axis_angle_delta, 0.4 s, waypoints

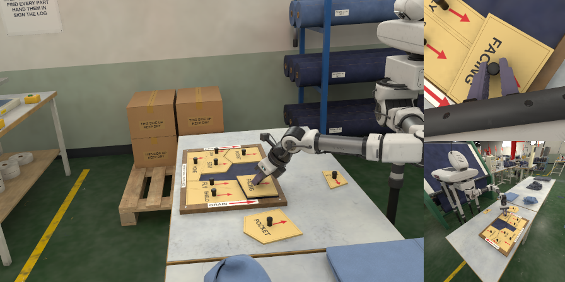R 736 95 42, 44 -43 -78, -70 -71 0, 17. Base. Camera 899 1260 647, -1 -93 -36, -100 4 -7

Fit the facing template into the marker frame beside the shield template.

position: -0.3 0.5 -1.2; rotation: 0.48 -0.80 0.37 0.1; gripper: 0.0
base: 0.0 0.0 0.0
